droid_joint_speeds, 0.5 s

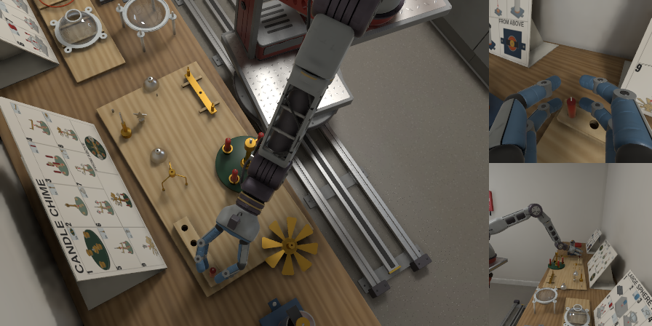R joints 52 60 91 2 -38 90, 746 -661 89, 55 -74 -39, -81 -59 -2, 25, tips 18 -20 147, 18 20 146, -18 20 146, -18 -21 146. Torso joints 496. Base. Camera 928 -747 1143, -34 22 -92, 39 92 7

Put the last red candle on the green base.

[0.00, 0.02, -0.01, 0.00, -0.01, 0.00, 0.88, 0.000, 0.010, 0.000, 0.000, -0.011, -0.001, 0.000, -0.008, 0.000, 0.000, 0.008, 0.000, 0.000, 0.000, 0.000, 0.000]
